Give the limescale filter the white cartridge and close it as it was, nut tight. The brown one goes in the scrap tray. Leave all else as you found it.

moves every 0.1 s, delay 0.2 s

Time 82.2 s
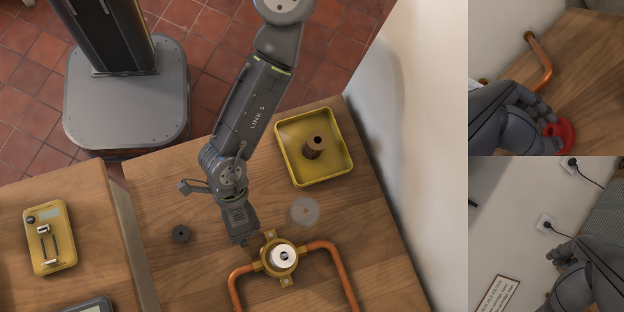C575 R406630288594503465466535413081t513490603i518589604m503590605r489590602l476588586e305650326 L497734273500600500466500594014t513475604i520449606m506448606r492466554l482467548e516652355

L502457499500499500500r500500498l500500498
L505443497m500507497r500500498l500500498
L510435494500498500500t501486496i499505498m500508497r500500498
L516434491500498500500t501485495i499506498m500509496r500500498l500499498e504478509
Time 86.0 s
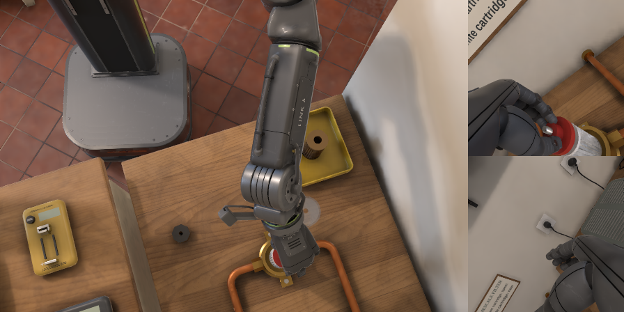C575 R406630288594503465466535413081t513490603i518589604m503590605r489590602l476588586e305649326 L519704259502600499456502590014t512475604i520450605m505448606r491464547l482465543e515641354

Lt500501500m500499500
Lt500502500i500498500m500498500
Lt500502500i500497500m500498500
Lt500504500i500496500m500496500
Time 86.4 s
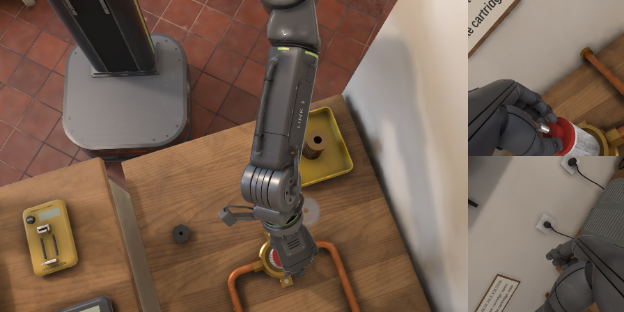C575 R406630288594503465466535413081t513490603i518589604m503590605r489590602l476588586e305649326 L519706259502600499456502590017t512477605i520448605m505446606r491464547l482465543e515642354

Lt500502500i500496500r500500501l500500501
Li500497500r501503503l501502502
L499494502t501503500i500495500m500496499r500501504l500502504
L500486502t501508500i500490500m500491499r500501503l500501503
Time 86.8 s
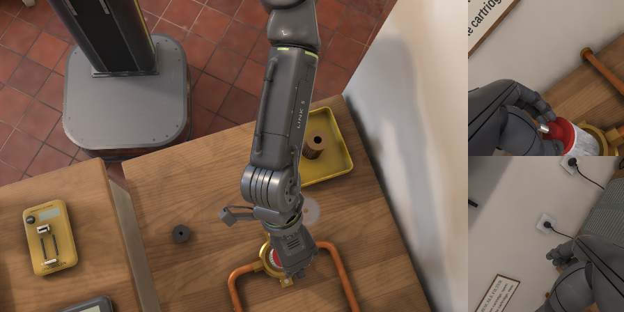C575 R406630288594503465466535413081t513490603i518589604m503590605r489590602l476588586e305649326 L519706259502600499456502590024t512480605i520444605m505443606r491464547l482465543e515642354

L503479509497497500500t501513500i500486500m500487500r500499504
L508477519492493501500t500516500i500483500m500484500l501500501
L514482531487489503500t500515500i500486500m500486500r500500503l501500501
L519489540484487504500l500500501
